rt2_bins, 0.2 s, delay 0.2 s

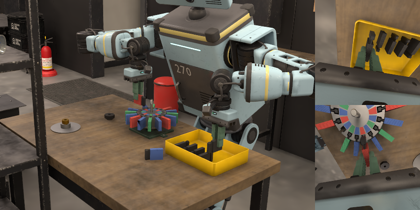R 296 -118 124, 0 0 -100, 100 2 0, 11. L 330 359 94, 0 1 -100, 2 -100 -1, 11. Base. Camera 1363 1268 682, -61 -72 -32, -77 64 2

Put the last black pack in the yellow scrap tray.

0 128 128 127 128 128 128 255 128 128 125 128 128 128 255 128 128 128
